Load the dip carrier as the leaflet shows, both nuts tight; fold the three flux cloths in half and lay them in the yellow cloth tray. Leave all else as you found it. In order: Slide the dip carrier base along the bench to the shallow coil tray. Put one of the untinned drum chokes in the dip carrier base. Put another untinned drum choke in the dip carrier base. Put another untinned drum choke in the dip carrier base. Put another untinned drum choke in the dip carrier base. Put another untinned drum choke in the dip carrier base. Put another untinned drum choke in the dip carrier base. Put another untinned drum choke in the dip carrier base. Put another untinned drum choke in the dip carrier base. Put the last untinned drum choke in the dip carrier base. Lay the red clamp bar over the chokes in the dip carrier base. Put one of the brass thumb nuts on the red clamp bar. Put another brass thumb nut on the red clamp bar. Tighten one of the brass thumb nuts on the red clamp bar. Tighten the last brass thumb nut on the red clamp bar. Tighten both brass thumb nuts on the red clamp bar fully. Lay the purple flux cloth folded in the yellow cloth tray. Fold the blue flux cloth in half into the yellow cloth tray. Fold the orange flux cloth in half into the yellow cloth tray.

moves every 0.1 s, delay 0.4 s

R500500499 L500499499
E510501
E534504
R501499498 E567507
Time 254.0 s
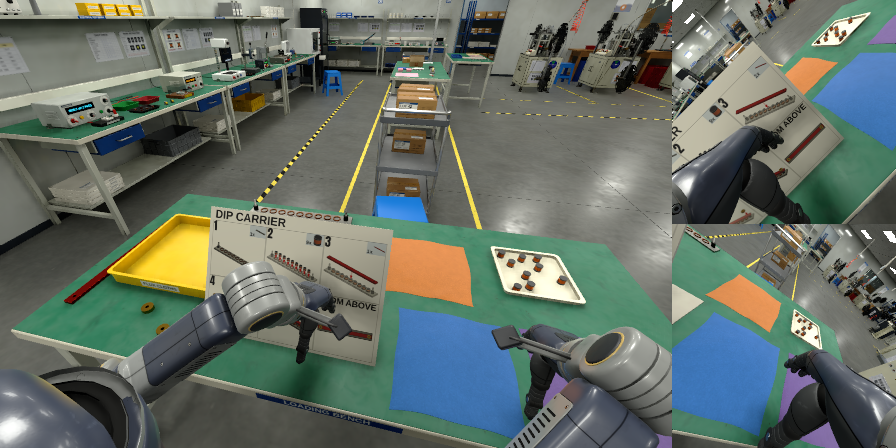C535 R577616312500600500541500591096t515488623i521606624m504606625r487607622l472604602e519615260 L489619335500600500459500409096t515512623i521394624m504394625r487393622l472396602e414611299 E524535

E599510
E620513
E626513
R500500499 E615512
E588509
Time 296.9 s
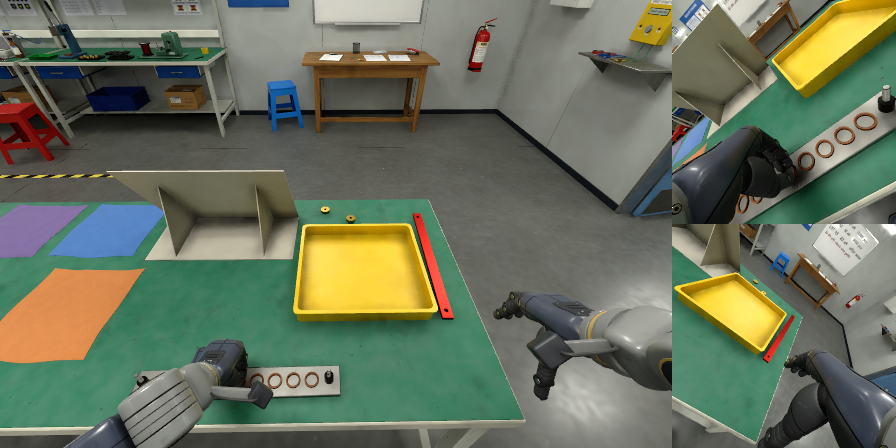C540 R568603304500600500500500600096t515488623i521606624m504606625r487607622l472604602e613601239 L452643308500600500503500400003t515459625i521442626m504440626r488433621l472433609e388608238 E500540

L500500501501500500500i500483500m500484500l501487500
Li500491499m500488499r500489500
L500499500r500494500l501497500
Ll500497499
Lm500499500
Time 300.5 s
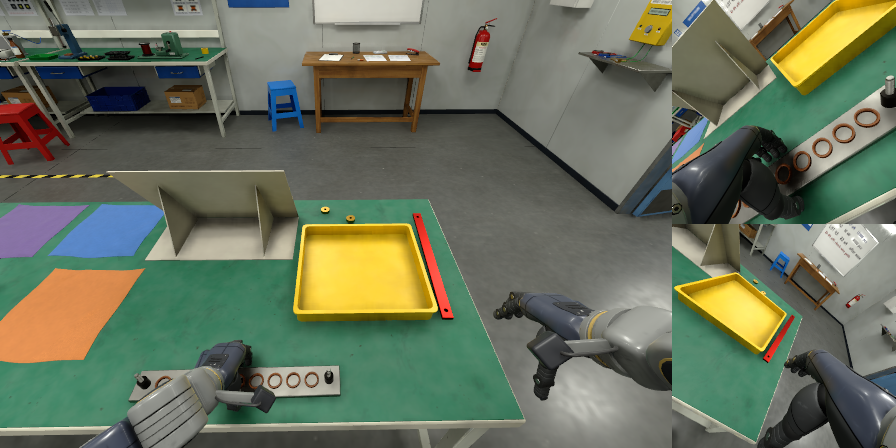C540 R567603304500600500500500600096t515488623i521606624m504606625r487607622l472604602e613601239 L452647310500600502503502400065t515493625i521414625m504413625r487413622l473414610e388608237 E500540

hold
L499500499500500499500t500496500i500503500m500502500r500502500
Lt500493500i500506500m500505500r500505500l499500499
Ll499500499
Lt500494500i500506500m500505500r500505500l500499499
Lt500495500i500500501m500505500r500505500l500497498
Lt500500501m501500500r500505500l499497498
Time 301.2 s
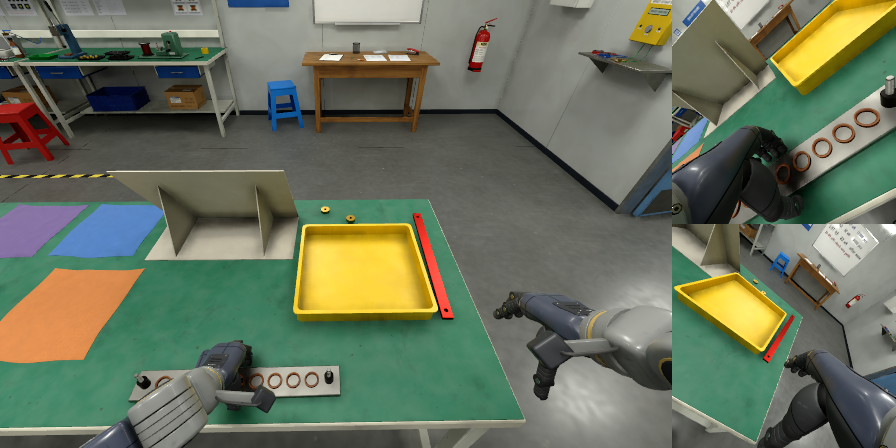C540 R567603304500600500500500600096t515488623i521606624m504606625r487607622l472604602e613601239 L452647310500600502503502400063t515492624i521414625m504414625r487413622l473414610e388607237 E500540

Lt501486499i500507499m500503499r500502500l499504498
Lt502471495i499516498m500507499r500503499
Lt503461489i499521496m500511498r500505499
L500501499501499500500
Lt503462488i500522495m500513497l500502500
hold
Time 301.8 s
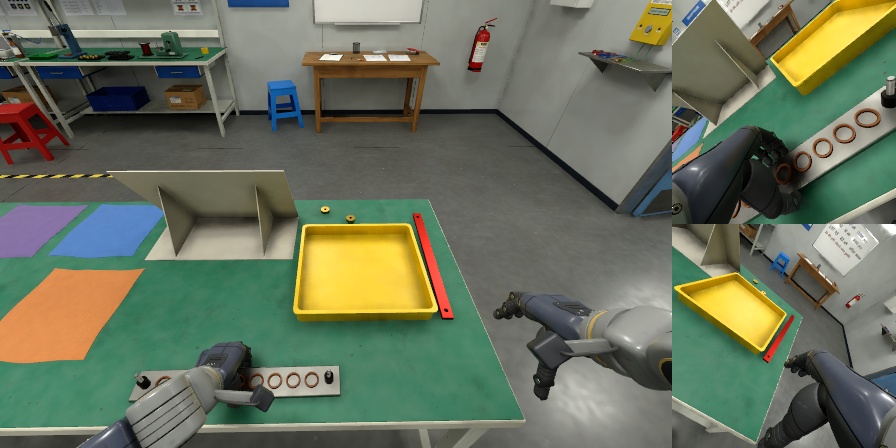C540 R567603304500600500500500600096t515488623i521606624m504606625r487607622l472604602e613601239 L452647310501600502503502400053t515487624i521419626m504418625r487420622l473418611e388607237 E500540

hold
L500500501i499522496
hold
L500500502
hold
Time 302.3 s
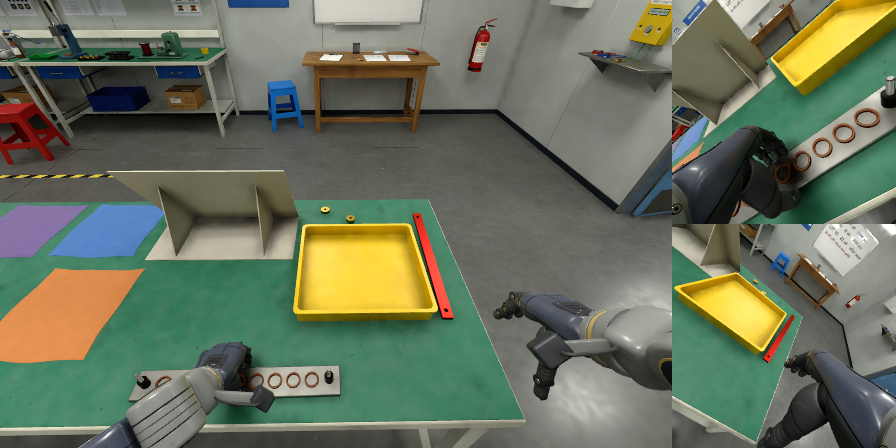C540 R567603304500600500500500600096t515488623i521606624m504606625r487607622l472604602e613601239 L452647310501600502503502400050t515484624i521420625m504419625r487420621l473424609e388607237 E500540

L499500503
hold
L499500503
L499500504t504460488i500520496m501510498r501505500
hold
L499500503501500501500
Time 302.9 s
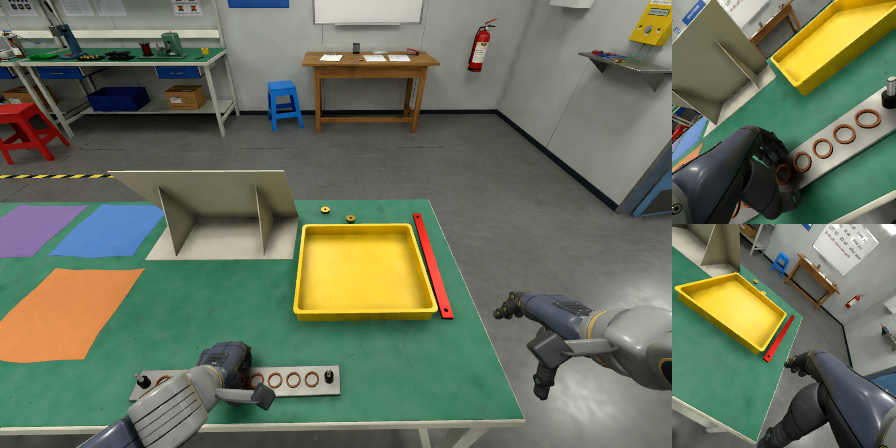C540 R567603304500600500500500600096t515488623i521606624m504606625r487607622l472604602e613601239 L452647310501600502503502400050t515486624i521421625m504421625r487421621l473424609e388608238 E500540

hold
hold
hold
L500500504
L500500505
L499500505501500499500
